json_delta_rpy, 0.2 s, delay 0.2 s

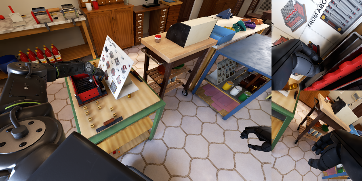R 434 -260 214, 9 6 -99, 81 58 11, 18, tips 13 24 104, 20 55 106, 6 55 106, -8 34 55, -18 33 49. L 521 578 68, 2 33 -94, -93 35 10, 0, tips 13 -32 104, 20 -42 106, 5 -44 105, -8 -36 47, -18 -35 43. Base. Head 29 49. Camera 121 39 641, 57 32 -75, 49 -87 0

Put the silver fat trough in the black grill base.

{"left": {"position": {"x": -1.1, "y": -0.3, "z": 0.8}, "rotation": {"roll": 0.1, "pitch": 1.8, "yaw": -1.0}}}
